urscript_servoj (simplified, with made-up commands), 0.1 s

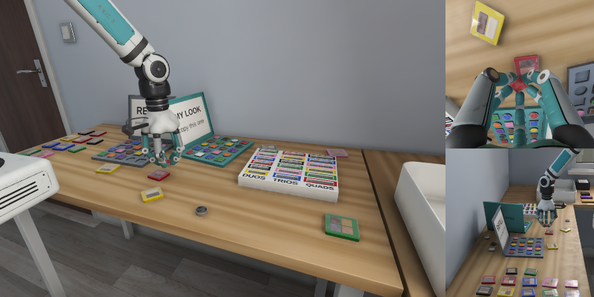R joints 31 13 128 -1 39 -48, 404 -210 50, -1 -1 -100, 95 30 -1, 27, tips 0 -23 146, 20 -7 146, 12 16 146, -12 17 146, -21 -7 146. Torso joints 531. Base. Camera -115 -586 333, 86 33 -38, 34 -94 -4
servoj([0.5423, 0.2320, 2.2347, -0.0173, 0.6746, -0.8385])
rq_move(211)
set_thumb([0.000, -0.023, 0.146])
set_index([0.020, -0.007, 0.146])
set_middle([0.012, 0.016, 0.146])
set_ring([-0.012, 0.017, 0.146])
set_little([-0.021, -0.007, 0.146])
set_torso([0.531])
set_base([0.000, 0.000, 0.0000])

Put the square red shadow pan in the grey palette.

servoj([0.3983, 0.2137, 2.2629, 0.0015, 0.6649, -0.5608])
rq_move(235)
set_thumb([0.000, -0.019, 0.144])
set_index([0.015, -0.005, 0.144])
set_middle([0.010, 0.011, 0.143])
set_ring([-0.010, 0.013, 0.143])
set_little([-0.015, -0.005, 0.143])
set_base([0.000, 0.000, 0.0001])
